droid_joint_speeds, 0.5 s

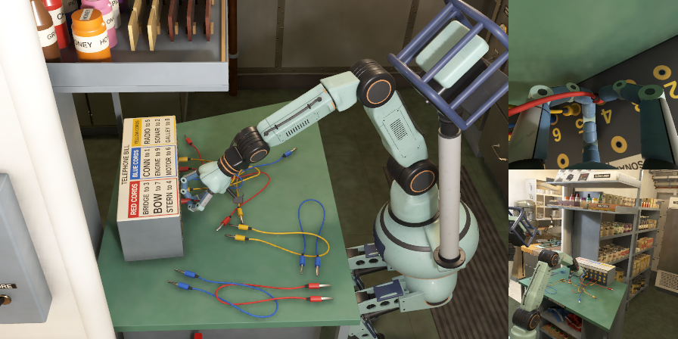R joints -16 11 94 -25 18 -5, 652 156 33, 71 11 -70, 51 59 62, 6, tips 0 -9 130, 13 9 132, -9 -2 129. Torso joints 47. Base. Camera 520 1277 1112, -4 -76 -65, -100 3 2

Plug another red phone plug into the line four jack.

[-0.02, -0.08, 0.11, -0.07, 0.00, 0.09, 0.86, 0.000, -0.032, 0.013, 0.030, 0.017, 0.020, -0.036, 0.025, 0.022, 0.000, 0.000, 0.000, 0.000]
